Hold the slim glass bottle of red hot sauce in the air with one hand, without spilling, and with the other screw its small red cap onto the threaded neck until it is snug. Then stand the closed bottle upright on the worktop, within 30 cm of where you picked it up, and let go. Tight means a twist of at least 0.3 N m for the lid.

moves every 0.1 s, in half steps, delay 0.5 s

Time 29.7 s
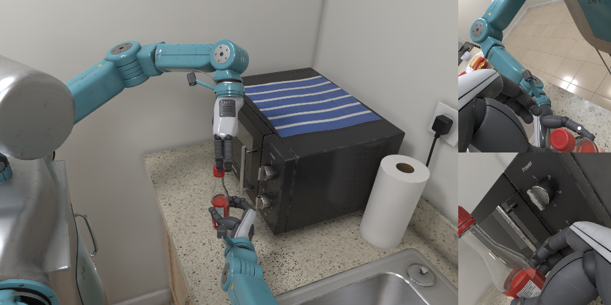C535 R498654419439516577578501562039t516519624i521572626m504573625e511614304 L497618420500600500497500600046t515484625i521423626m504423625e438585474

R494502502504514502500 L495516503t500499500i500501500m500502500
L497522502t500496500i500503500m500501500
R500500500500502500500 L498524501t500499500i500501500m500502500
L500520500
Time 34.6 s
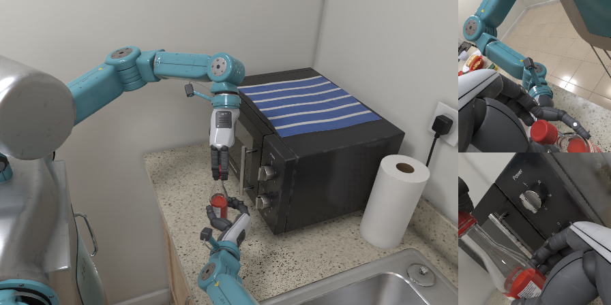C535 R497654420453511587588501547039t515519624i521572625m504573626e510616306 L495625421500600500497500600035t515478624i521428626m504428625e436589476

Lt501491497i499507498m500502499
Lt501492498i500507498m500502499
Lt501493499m500502500
Lt501493499i500506499m500501500
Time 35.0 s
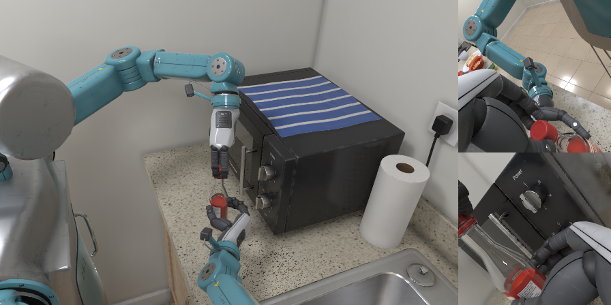C535 R497654420453511587588501547039t515520624i521572625m504573626e510616306 L495625421500600500497500600024t515473624i521434626m504434625e436589476

Lt501493499
Lt501495499i500505499
Lt500497499i500503499
Lt500500499i500500499m500501500
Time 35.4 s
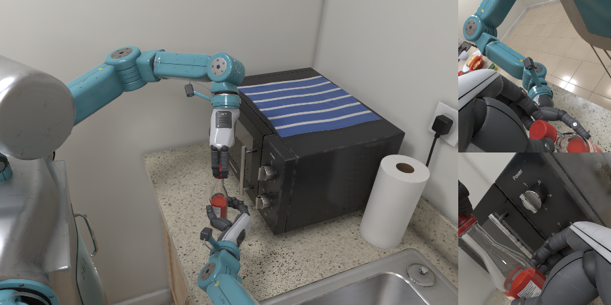C535 R497654420453511588588501547039t515520624i521572625m504573626e510616306 L495625421500600500497500600021t515471624i521435625m504435624e436589476

Lt500501500i500499500m500499500
Lt500501500i500498500m500498500
Lt500502500i500498500m500497500
Lt500503500i500497500m500496500
Lt500506500i500493500m500494500
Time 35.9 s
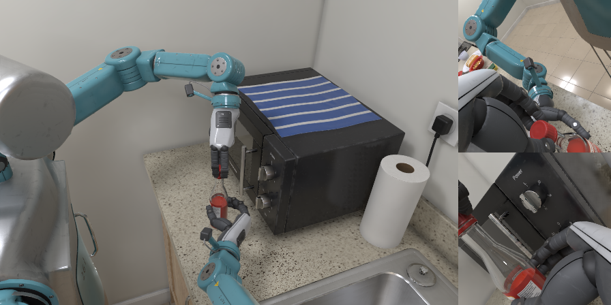C535 R497654420453511588588501547039t515520624i521572625m504573626e510616306 L495625421500600500497500600022t515472624i522435626m504435625e436589476

hold
hold
Lm500498500
L502500499
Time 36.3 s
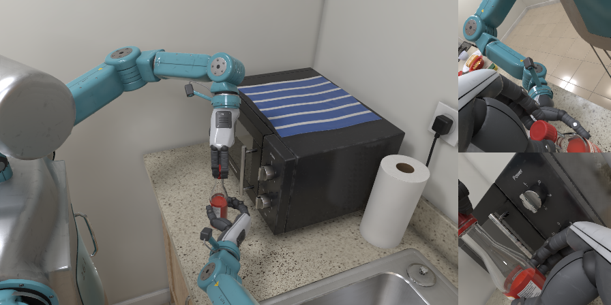C535 R497654420453511587588501547039t515520624i521572625m504573626e510616306 L495625421500600500497500600026t515474624i522433625m504433625e436589476

L503500498
hold
L502500499
hold
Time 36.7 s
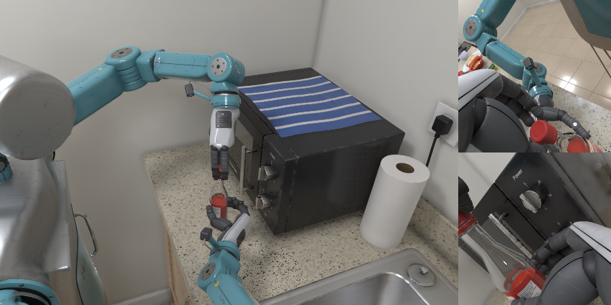C535 R497654420453511587588501547039t515520624i521572625m504573626e510616306 L495625421500600500497500600037t515479624i522427625m504428625e436589476

hold
L498500501
Lt500497500i499503500m500502500
Rt505529491m500489496 L498500501t500495500i499505500m500504500
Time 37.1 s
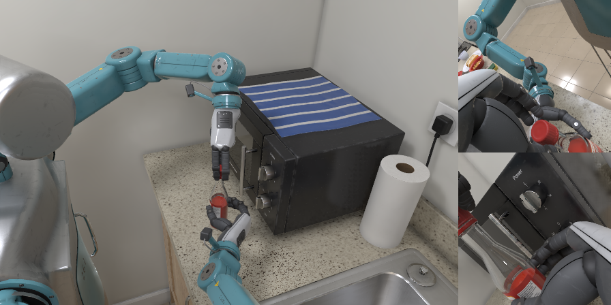C535 R497654420453511588588501547039t515520624i521572625m504573626e510616306 L496625421500600500497500600038t515479624i522426625m504426625e436589476

Li500505500
Lt500496500i500505500m500504500
Lt500497500i500505500m500504500
Lt500497500m500504500
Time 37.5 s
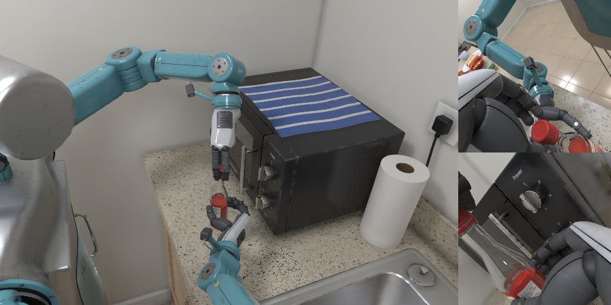C535 R497654420453511587588501547039t515520624i521572625m504573626e510616306 L496625421500600500497500600038t515479624i522426625m504426625e436589476

Li500502499m500501500
Lt501491498i500506498m500502499
Lt501486496i500509497m500503499
Rt502529492m500490497 Lt501490498i500506499m500502500
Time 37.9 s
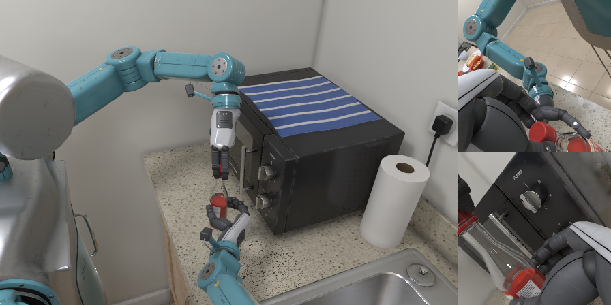C535 R497654420453511587588501547038t517519624i521572625m504573626e510616306 L496625421500600500497500600027t515474624i521433625m504431625e436589476

Li500507499m500502500
Lt501492498
Lt501493498i499506498
hold
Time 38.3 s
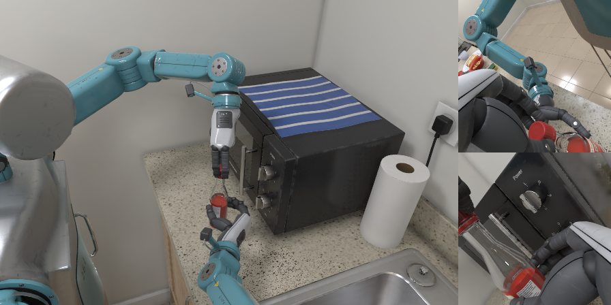C535 R497654420453511588588501547038t517519624i521572625m504573626e510616306 L496625421500600500497500600022t515472624i521436625m504434624e436589476

R500500500500498500500 L500500500500508500500t502486496i499510497m500504498
R501500502500496500500 L500500500500518500500t502480494i499513496m500506498e510496491
R501500502500494500500 L500500500500522500500t502479493i499514495
R500500500500494500500 L500500500502522499500t501478493i499516495m501507498
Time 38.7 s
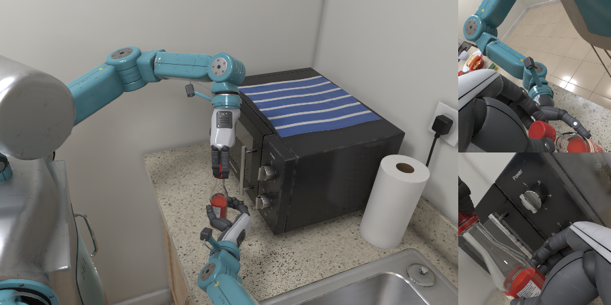C535 R497654420453511588588501547038t516519624i521572625m504573626e510616306 L496625421500600500497500600021t515471624i522436625m504434625e436589476

R500500500500494500500 L499500498500524500500
R500498500500494500500 L500500500500524500500t500476491i500518494m501508497
R500500500500494500500 L500500500500522500500t499474490i500519493m501508497
R501500502500494500500t501530491 L500500500500522500500
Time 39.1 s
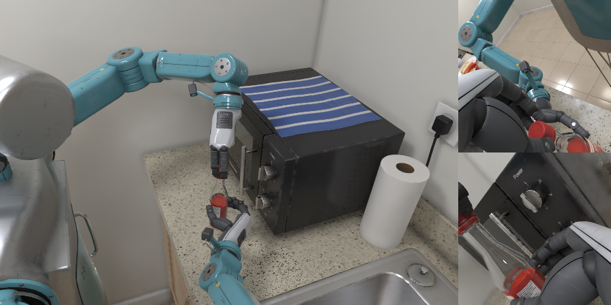C535 R497654420451511587587501549039t516519624i521572625m504573626e510616306 L496625421500600500505500600019t516470624i521436625m504435625e437589475

R501500502500494500500 L500500500500524500500t497475490
R502498499500494500500 L500498500502524499500
R500498500500492500500 L500498500502524499500t494476491
R500500500 L500500500501524502500
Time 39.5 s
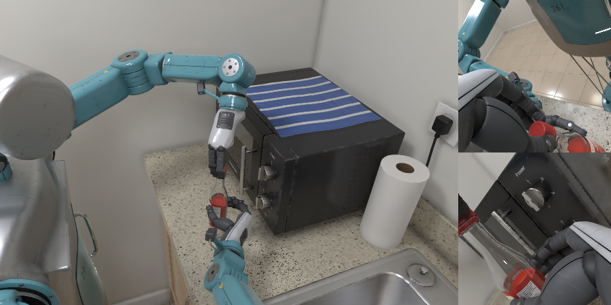C535 R497654420448511584585501553039t516519624i521572625m504573626e510617305 L496625421500600500522500598018t519469624i521437625m504436625e441590473

R500500500500494500500 L498500501501524502500t492476490e518496481
R500500500500492500500 L499500498500522500500
L500498500500514500500t492477491i498514494m501509496
L500498500t496478491i499509496m501515494
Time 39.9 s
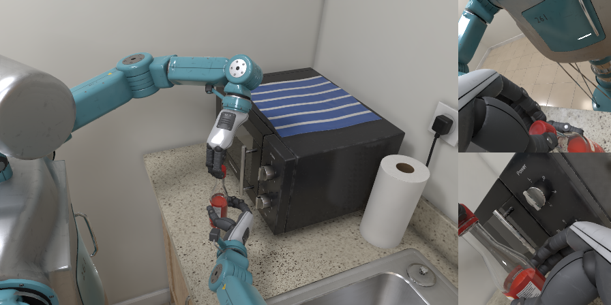C535 R497654420444510582583501556038t515519624i521572625m504573625e510618305 L496625421500600500538500593017t522469624i522437625m504437624e444590469

Lt497489497i500495503
Lt497493498i500499501m501515495
Lt497494498m500511496
Lt499497499i500502499m500503499
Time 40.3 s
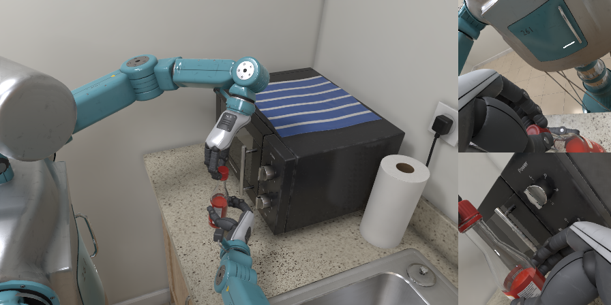C535 R497654420441510580580501559039t516519624i521572625m504573626e510619304 L496626421500600500552500585007t516463622i521449621m504433626e448590466

Lt500498499i500501499m500498500
R498498501499500498500 Lt500499499i500499499m500498500
Lt500500499i500498500m500498500
R500500500 Lt500501499i500497500m500498500
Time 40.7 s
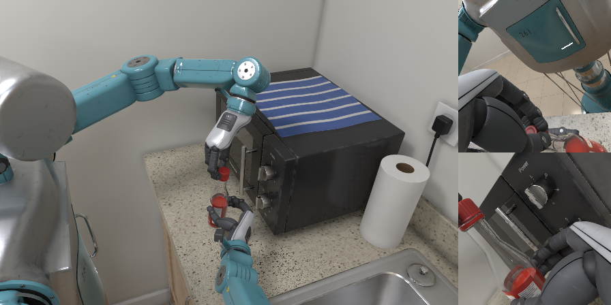C535 R497654420441510580580501560039t516519624i521572625m504573626e510619304 L496625421500600500553500585008t515464623i520450622m504433626e448590465

Lt500507500i500491501m500495499
Lt500516501i500480503m500490499
Lt500518502i500471504m500489500
Lt500514502i500471502m500493500
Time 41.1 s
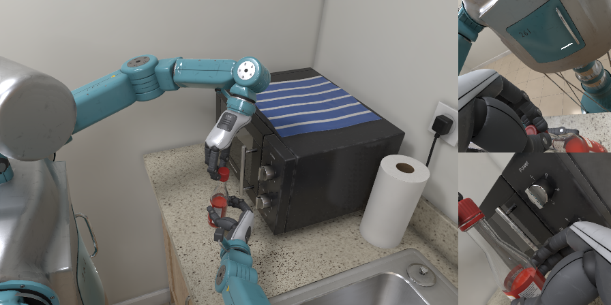C535 R497654420441511580580501560039t515519624i521572625m504573626e510618304 L496625421500600500553500585010t515464623i521449621m504430626e448590465

Li500485501m500499500
Li500500501m500502500
L500500500500498500500i500506501
R500498500500502500500 L500500500500488500500t500501500
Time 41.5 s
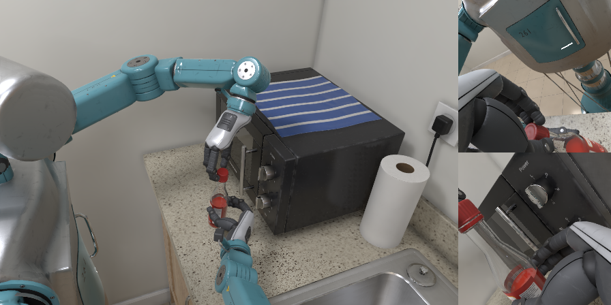C535 R497654420441511580580501560039t514519624i521572625m504573626e510618304 L496625421500600500553500585031t515475623i521435623m504422625e448590465

R499498498500504500500 L500500500500472500500m500501500
R497498499501508502500 L500500500500450500500e466494535
R497498499501512502500 L500500500500430500500
R497498499500512500500 L498498501499420498500
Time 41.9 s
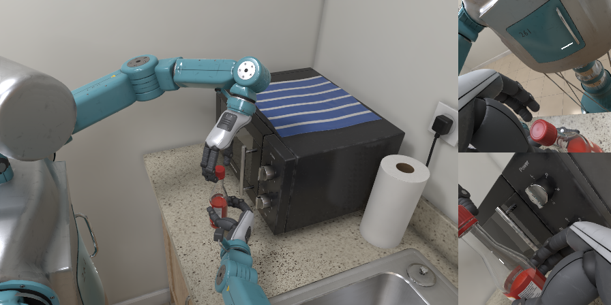C535 R497654420441511580580501560039t514519624i521572625m504573626e510618304 L496625421500600500553500585052t515485624i521417625m504419625e448590465

R496500498500514500500e501494502 L498500501499416498500e433486547
R497500499500514500500 L500500500500414500500
R497500499500514500500 L500500500500416500500
R497500499500512500500 L500500500499418498500e447470521
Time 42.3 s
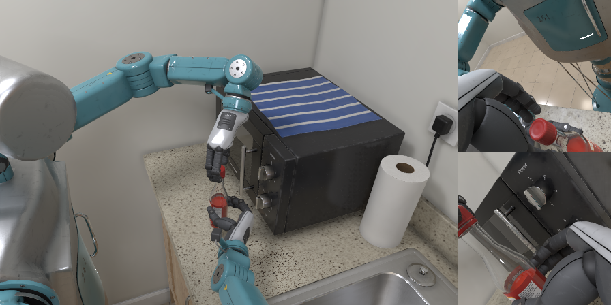C535 R497654420444510582583501556039t514519624i521572625m504573626e510618304 L496625421499600500528500596050t515486624i521420626m504421626e444590470

R497500499500512500500 L500500500499422498500
R499500498500510500500 L499498498497440499500
R499500498500506500500 L499498498497460499500
L500500500500480500500
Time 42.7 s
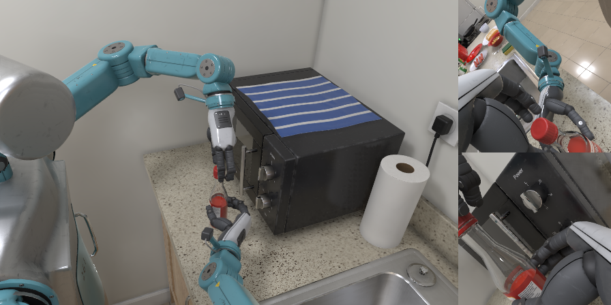C535 R497654420454510588589501546039t514519624i521572625m504573626e510617306 L496625421500600501459499591050t515486624i521420626m504421626e428586481

hold
hold
hold
Rt504529491 L500502500i500501500m500501500
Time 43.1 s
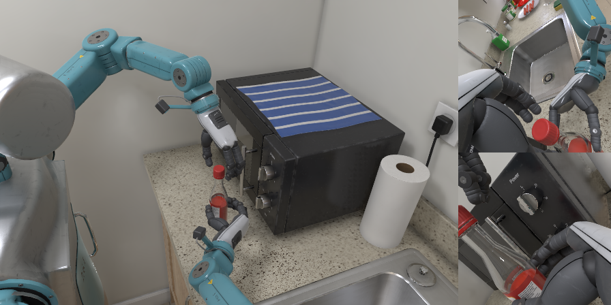C535 R497654420460511591592501540039t514519624i521572625m504573626e510617307 L496625421500600500425500567050t515486624i521420626m504421626e422581482

Lt501494499i500504499m500503499
L500502500t500498500i500502500m500503500
Lt500495500i500505500m500505500
Lt500496500i501504500m500505500
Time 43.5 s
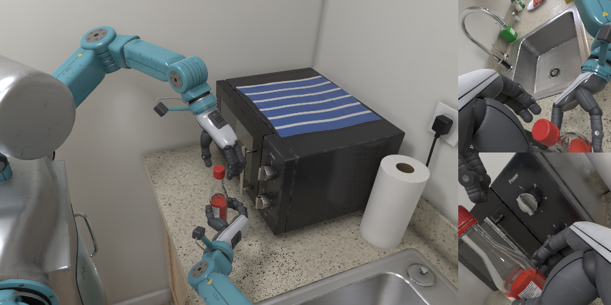C535 R497654420460511591592501540039t514519624i521572625m504573626e510617307 L496625421500600500422500562050t515486624i521420626m504421626e421579482

Lt500499500i500501500m500501500
Lt501489498i500507499m500504499
Lt500499500i500502500m500501500
Lt500495500i500504500m500502500
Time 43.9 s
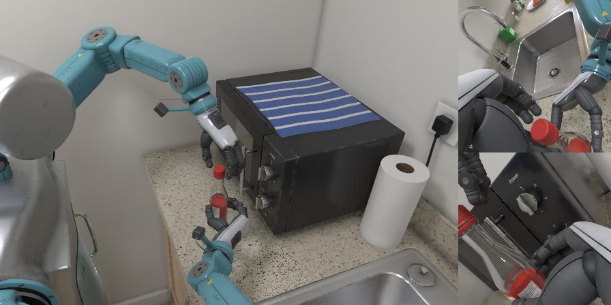C535 R497654420460511591592501540039t515519624i521572625m504573626e510617307 L496626421500600500422500563045t515483624i521423625m504423625e421579482

Lt500490498i500507499m500505499
Lt499498500i500504500m500504500
Lt499499501i500504501m500504501
Lt500505501i500498500m500503501
